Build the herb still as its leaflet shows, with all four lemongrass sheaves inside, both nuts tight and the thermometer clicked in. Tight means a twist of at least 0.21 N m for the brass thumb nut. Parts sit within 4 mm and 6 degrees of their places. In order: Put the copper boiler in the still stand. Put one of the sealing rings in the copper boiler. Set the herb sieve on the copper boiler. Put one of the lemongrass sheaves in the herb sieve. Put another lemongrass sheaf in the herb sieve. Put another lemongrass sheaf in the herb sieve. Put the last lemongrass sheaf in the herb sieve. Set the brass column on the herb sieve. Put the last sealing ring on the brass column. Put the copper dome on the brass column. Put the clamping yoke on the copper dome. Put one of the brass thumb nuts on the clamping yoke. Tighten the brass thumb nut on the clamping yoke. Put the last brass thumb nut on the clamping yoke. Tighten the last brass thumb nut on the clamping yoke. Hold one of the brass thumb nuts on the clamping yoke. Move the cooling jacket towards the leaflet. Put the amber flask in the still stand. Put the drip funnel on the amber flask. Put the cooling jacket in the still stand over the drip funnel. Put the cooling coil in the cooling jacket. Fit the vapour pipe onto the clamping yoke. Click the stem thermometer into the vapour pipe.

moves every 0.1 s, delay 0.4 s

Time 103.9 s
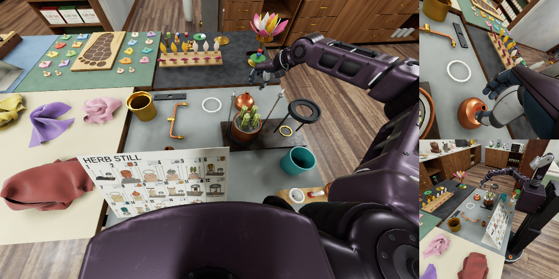C562 R547600369499600500436500577029t513519605i520559605m505560606r492534555l482533550e593547294

B500500502
B501501510
B501503522
B502505534
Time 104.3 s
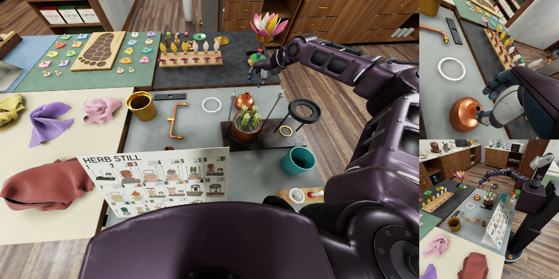C562 R548601372500600501437499578029t513519605i520559605m505560606r492534555l482533550e592547295

B502506545
B503507554
B504508563
B504509570
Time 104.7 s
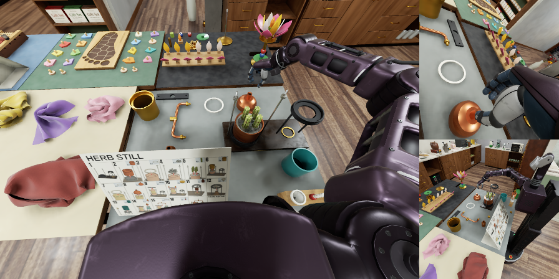C562 R547601372500600501437499578029t513519605i520559605m505560606r492534555l482533550e591547295

B504510575
B504510579
B504510581
B504511582
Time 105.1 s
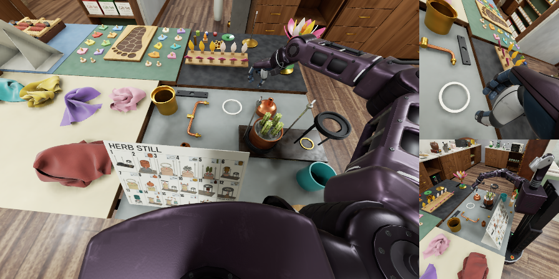C562 R548601372500600501437499578029t513519605i520559605m505560606r492534555l482533550e592547295

B504511579
B504510575
B504509571
B504508563
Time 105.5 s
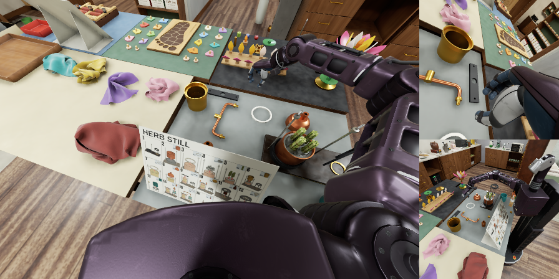C562 R548601372500600501437499578029t513519605i520559605m505560606r492534555l482533550e589547298

B503507555
B502506546
B502504535
B502503524
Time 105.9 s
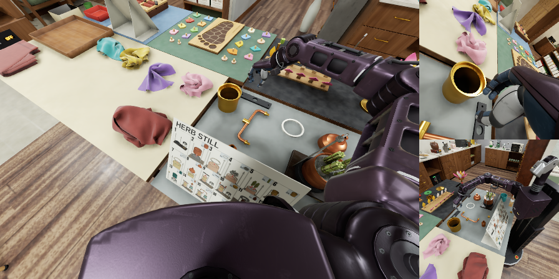C562 R548601372500600501437500578029t513519605i520559605m505560606r492534555l482533550e590547297

B501502512
hold
hold
hold
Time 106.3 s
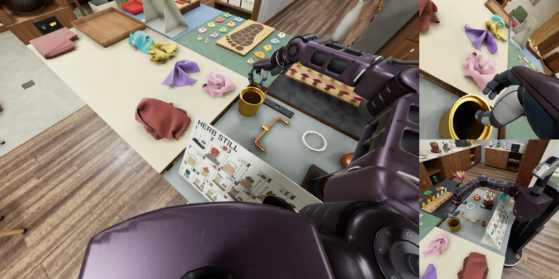C562 R548601371500600501437500578029t513519605i520559605m505560606r492534555l482533550e592547295

hold
hold
R502514514500502500500
R505529528500505500500
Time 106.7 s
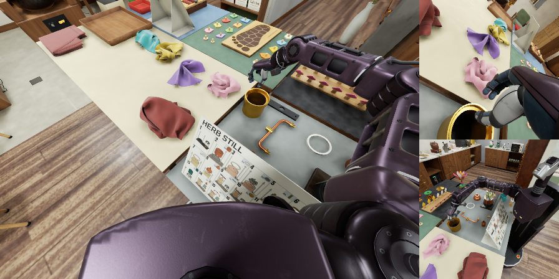C562 R548601372500600501437499578029t513519605i520559605m505560606r492534555l482533550e592547295

R505537535500506500500
R505535533501505499500
R504532524501504499500
R503527515501503499500
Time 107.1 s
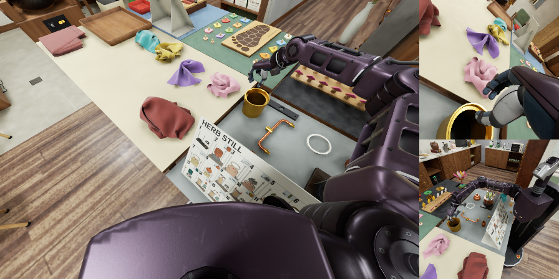C562 R549605376500600501439499579029t513519605i520559605m505560606r492534555l482533550e587551299

R501516507
R500506502
hold
hold
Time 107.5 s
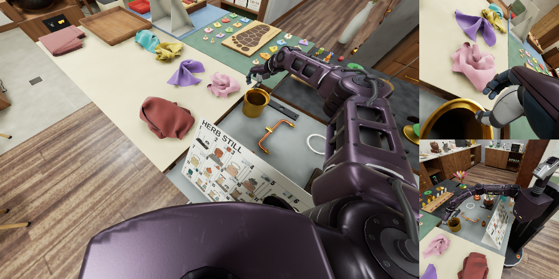C562 R551619387500600500444500583029t513519605i520559605m505560606r492534555l482533550e575561306

hold
hold
hold
R498498500
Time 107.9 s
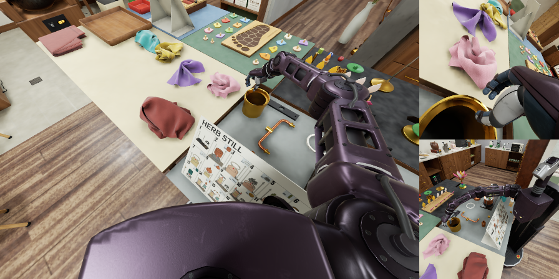C562 R551622389501600501445500584029t513519605i520559605m505560606r492534555l482533550e574562306

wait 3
R499508499
R499516499500500501500
R499517499
R499511499
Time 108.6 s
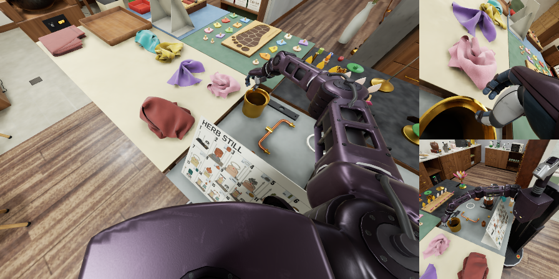C562 R551622389501600501445500584029t513519605i520559605m505560606r492534555l482533550e573562306

R499505499
hold
hold
hold
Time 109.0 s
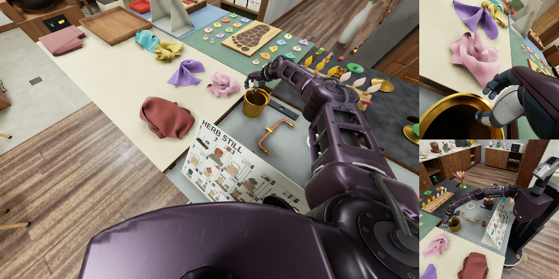C562 R551627389500600501445499584029t513519605i520559605m505560606r492534555l482533550e571565307

R500507498500500499500
R500514498
R499515499
R499510499
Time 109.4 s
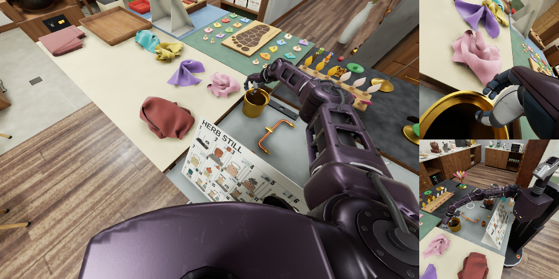C562 R551628389500600501445499584029t513519605i520559605m505560606r492534555l482533550e570566307

R499505499
hold
hold
Rt500505500i500495500m500494499
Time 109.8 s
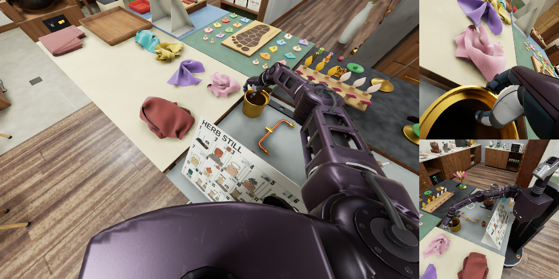C562 R551634389500600501445500584029t513519605i520559605m505560606r492534555l482533550e567569307

hold
Rt500505500i500495500m500494500
Rt500504500i500495500m500495500
Rt500504500i500495500m500495500
Rt499504500i500495500m500495500
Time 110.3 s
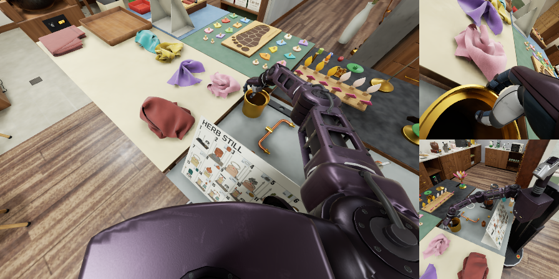C562 R551634390500600501445499584023t513521605i520557605m505557605r492534554l482533550e566570308

Rt499505500i500495500m500495500
Rt500505500i500495500m500495500
Rt500505500i500495500m500495500
Rt500505500i500495500m500495500
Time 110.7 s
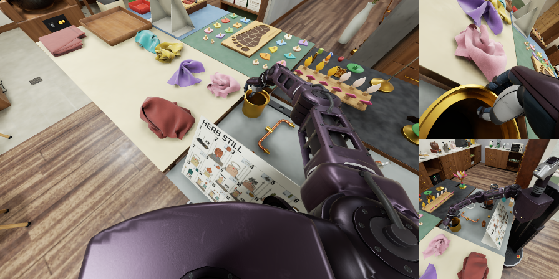C562 R551634390501600501445499584013t513526605i520552605m505551605r492534554l482533550e566570308

Rt501508497i499497498m500497498l500500499
Rt503521490i497490495m499491494r500500499l500500498
Rt505532481i496485491m499486490r500500498
Rt505533480i496485492m499485490r500500498l501500498
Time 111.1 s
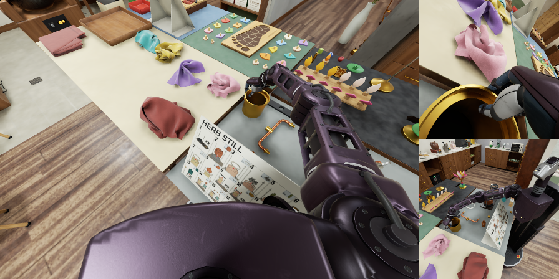C562 R551634390501600501445499584002t512531605i520546606m505545606r492534554l482533550e566570308

Ri497485492r500500498l501501498
Rr500500498
R499499498m499485491r500500498l500500498
R499496498r500500498l500500498
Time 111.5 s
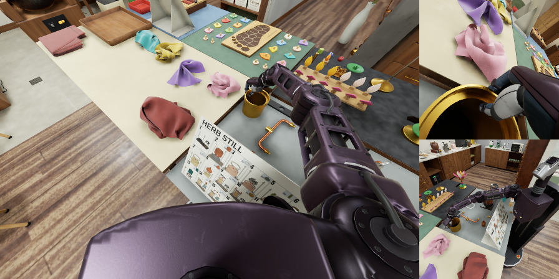C562 R551634389501600501445500584000t512533604i518544604m504544604r492535552l482533549e566570308

R499491498
R499482499500501500500r500501498l500500498
R499476499e512483500
R499482499
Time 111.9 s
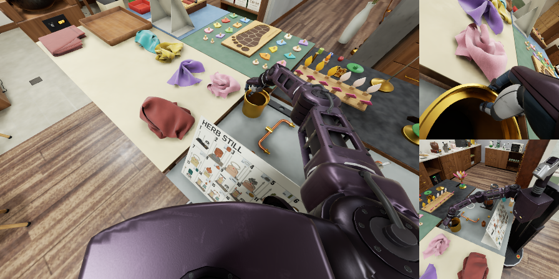C562 R551634389501600501445500584000t513533604i520544604m505544604r492535550l482534546e567570307

R500489499
hold
hold
R494481488499503499500
